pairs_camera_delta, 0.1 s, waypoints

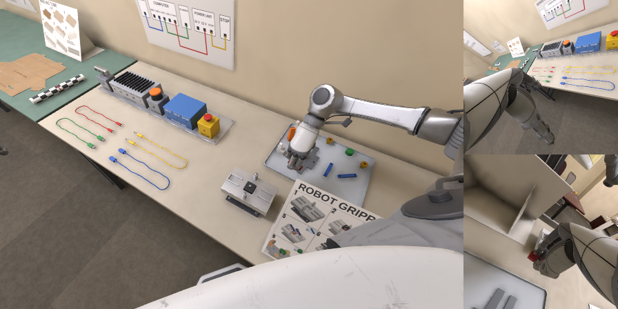R 230 31 702, -1 58 81, -60 65 -47, 12, tips 17 38 133, 24 66 135, 6 65 134, -11 47 60. L -507 41 407, 0 59 81, 30 77 -56, 104, tips 9 10 133, 25 -112 135, 6 -113 135, -11 -113 131. Base. Camera 727, 0 -59 -81

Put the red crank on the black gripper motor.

R: position x=-48 y=+8 z=-15 rotation rx=-0.4 ry=-18.3 rz=-26.1 grip=-11 thumb thumb_x=-1 thumb_y=+35 thumb_z=-17 index index_x=-2 index_y=-20 index_z=-8 middle middle_x=-1 middle_y=-18 middle_z=-9 ring ring_x=+0 ring_y=+0 ring_z=+0 | L: position x=+0 y=+0 z=+0 rotation rx=+0.1 ry=+0.1 rz=-0.1 | base forward=+0 left=+0 turn_left=+0.1
